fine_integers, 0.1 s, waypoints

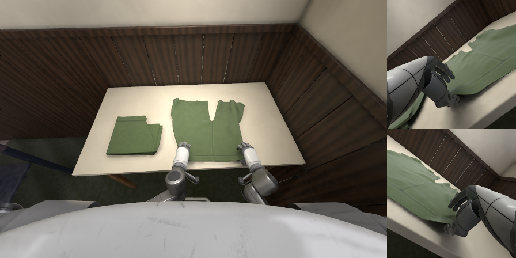R 423 -260 34, 42 3 -90, 90 8 43, 45, tips 14 20 134, 25 81 135, 7 82 135, -11 82 131. L 424 41 35, 42 -3 -91, -90 8 -42, 45, tips 14 -20 134, 25 -81 135, 7 -81 136, -12 -82 132. Base. Camera 121 0 762, 54 0 -84, 1 -100 0
42321,-26004,3406,18994,20654,4603,4521,1357,1995,13377,2481,8105,13526,685,8166,13481,-1138,8165,13087,42426,4076,3541,-19026,20680,-4568,4541,1350,-1965,13398,2510,-8126,13524,655,-8126,13558,-1180,-8225,13169,0,0,0

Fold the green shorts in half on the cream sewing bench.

39821,-26022,6406,18914,20650,4625,4591,1360,1929,13386,2478,8145,13514,669,8268,13525,-1134,8171,13083,39426,4054,6541,-19026,20680,-4569,4493,1345,-1938,13388,2475,-8191,13516,652,-8106,13553,-1183,-8232,13165,0,31,0
